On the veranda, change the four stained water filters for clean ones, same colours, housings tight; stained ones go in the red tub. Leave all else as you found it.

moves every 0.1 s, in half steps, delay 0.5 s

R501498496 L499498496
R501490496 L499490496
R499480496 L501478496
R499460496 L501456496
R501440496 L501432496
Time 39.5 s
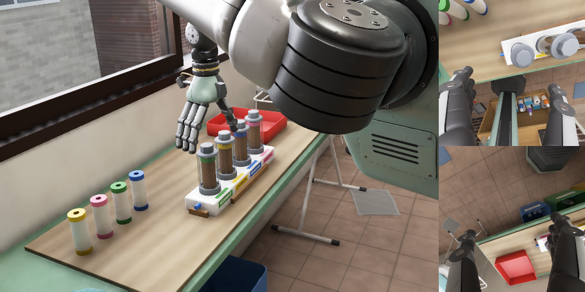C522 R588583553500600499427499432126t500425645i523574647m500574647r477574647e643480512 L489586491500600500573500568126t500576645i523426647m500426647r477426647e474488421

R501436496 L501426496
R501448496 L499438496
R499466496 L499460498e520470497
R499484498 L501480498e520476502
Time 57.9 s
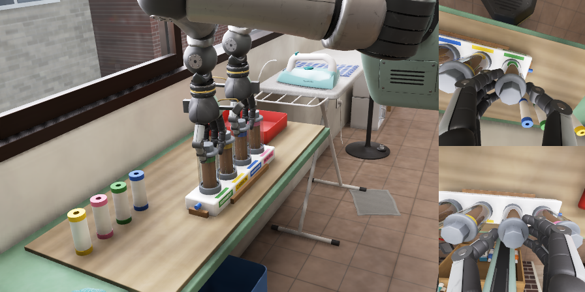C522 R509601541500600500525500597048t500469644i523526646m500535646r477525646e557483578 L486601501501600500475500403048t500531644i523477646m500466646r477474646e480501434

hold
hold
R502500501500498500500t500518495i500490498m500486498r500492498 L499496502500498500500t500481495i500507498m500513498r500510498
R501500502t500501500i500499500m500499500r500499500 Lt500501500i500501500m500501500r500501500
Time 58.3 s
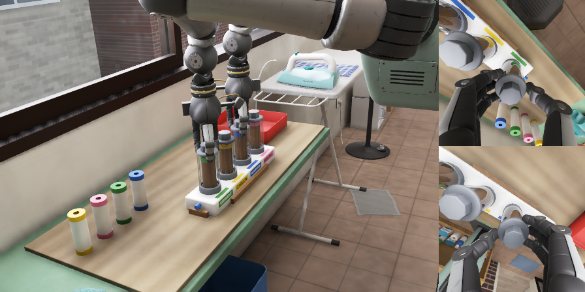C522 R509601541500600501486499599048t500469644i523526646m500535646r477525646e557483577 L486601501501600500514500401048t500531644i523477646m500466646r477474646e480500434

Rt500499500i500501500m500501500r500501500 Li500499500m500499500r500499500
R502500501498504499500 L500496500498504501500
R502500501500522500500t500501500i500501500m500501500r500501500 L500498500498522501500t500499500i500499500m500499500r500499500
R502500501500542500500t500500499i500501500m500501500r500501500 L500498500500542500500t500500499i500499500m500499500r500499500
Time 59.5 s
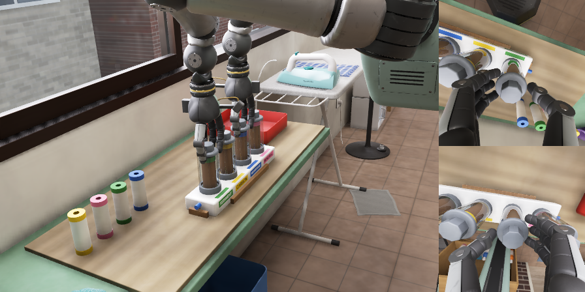C522 R509601541500600500536499593060t500463644i523533646m500540647r477532646e557487581 L486601502500600500464500407059t500538645i523470646m500460647r477467647e481497436

R502500501500610500500 L502498501500610500500
R502500501500610500500e500524508 L502498501500610500500e502496507
R502498501500610500500 L502498501502610501500
R502498499500610500500e499506502 L502500499502612501500
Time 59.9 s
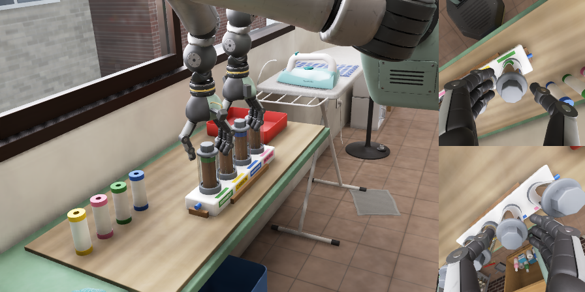C522 R509601541501600500593499536065t500459644i523539646m500542647r477539646e557493585 L486601502500600500407500464065t500541645i523461646m500459647r477461647e482492437

R504500499500610500500e498500499 L502498499499610502500e499504504
R502498499500612500500e498506499 L504498501499612502500
R504498499498612499500e500502500 L502500501500612500500e496512499
R502498501498612499500 L502498501500612500500
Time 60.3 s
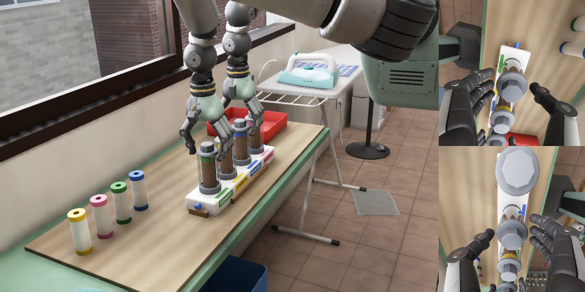C522 R509602542500600500590500456062t500459644i523539647m500539647r477540647e558499588 L486601502500600499410501544063t500541645i523461646m500461647r477461647e484489439

R502498501500610500500e499498498 L502498499500610500500e501498504
R502500499500612500500e497498497 L504498499500612500500e499504502
R502498499500610500500e499496498 L504498499500608500500
R504500499500608500500e499500498 L502498499500608500500e498508501
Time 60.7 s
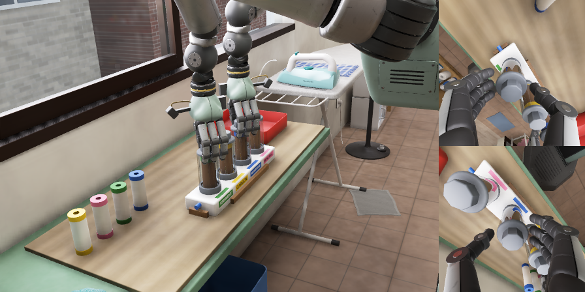C522 R509602541500600500529500404062t500459644i523539647m500539647r477540647e558501588 L486601502500600500471500596063t500541645i523461646m500461647r477461647e484488440

R502498499500588500500 L502498501500590500500
R502498499500564500500 L501500498500564500500
R502498501500534500500 L501498498500534500500
R504498501500512500500
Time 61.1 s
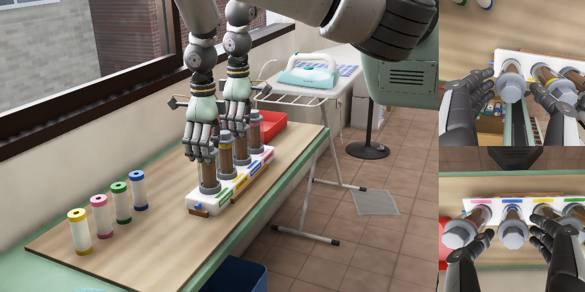C522 R509602542500600500449500414062t500459644i523539647m500539647r477540647e558500588 L486601502500600500552500586063t500541645i523461646m500461647r477461647e484488439

hold
R502498499
Rt500502501i500498500m500498500r500498500 Lt500498500i500502500m500502500r500502500
R502498499500496500500t500505501i500495500m500495500r500495500 L504498501499496502500t500495500i500505500m500505500r500505500
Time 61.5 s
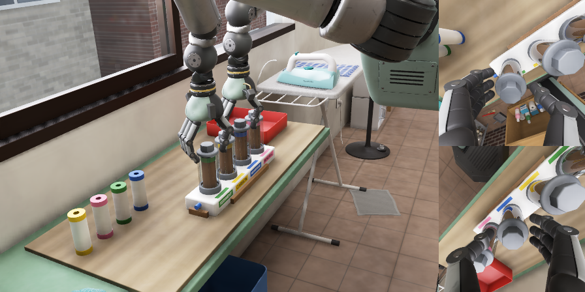C522 R509602541500600500407500464062t500459644i523539647m500539647r477540647e558501589 L486601502500600500593500536063t500541645i523461646m500461647r477461647e484488440

R504498499500492500500t500509500i500491500m500492500r500491500 L506498502499492502500t500491500i500509500m500508500r500509500
R504500499500492500500t500511500i500489500m500489500r500489500 L506498502500492500500t500489500i500511500m500511500r500511500
R504500501500490500500t500503500i500499500m500499500r500499500 L504498499500490500500t500498500i500501500m500502500r500501500
R504498501500474500500t500512497i500496499m500493499r500496499e499488496 L504498499500474500500t500489498i500503499m500507499r500503499
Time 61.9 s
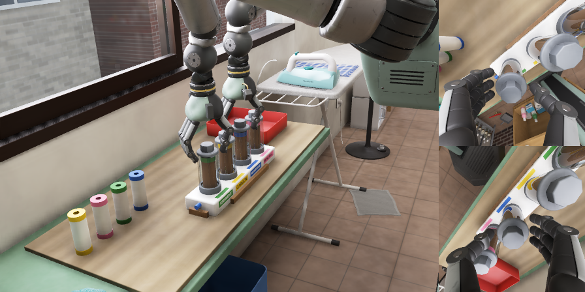C522 R509602541500600500405500469062t500459644i523539647m500539647r477539647e558502589 L486601502501600500595499531063t500541645i523461646m500461647r477461647e484488440

R504498501500452500500t500526491i500490497m500485497r500490497 L504500499500452500500t500476492i500509497m500515496r500509497
R502498499500424500500t500533486i500485495m500479495r500484495 L502500501502424501500t500467487i500515496m500521495r500515496
R501498498500402500500t500531487m500477494r500488496 L500498500500402500500t500470488m500523494r500514496
R501498498500394500500t500534486i500481495m500471493r500484496e496474486 L501498498500394500500t500467486i500516496m500529493r500519495
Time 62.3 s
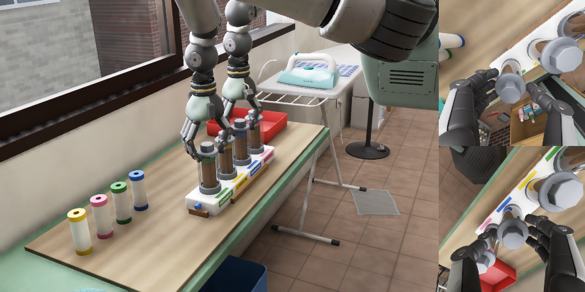C522 R509602541500600500407500464051t500466645i523530647m500535647r477530647e558502589 L486601502500600500593500536051t500533645i523470646m500465647r477470647e484488440

R501496496502394501500 L501496498500394500500
R501496496502392501500 L503496497502392501500
R503496497500392500500r500486496e495474482 L503496497502392501500
R503496497500392500500 L502498499500392500500
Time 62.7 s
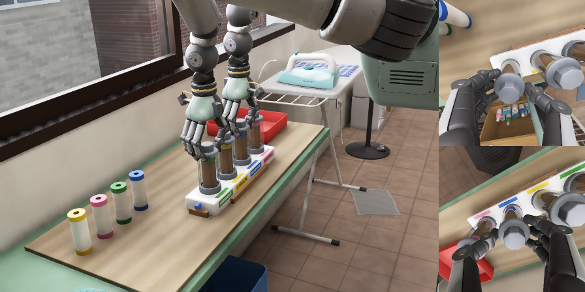C522 R509602542500600500431500428048t500470644i523528646m500536647r477527645e558499588 L486601503500600500569500573048t500530644i523473645m500464647r477471646e483490439

R501498496502392501500 L502498499500392500500e495518496
R501498498501394502500 L502498499500394500500
R503498497499392502500 L504498499500394500500
R503498497502392501500e495474475 L504498499500392500500e501498502
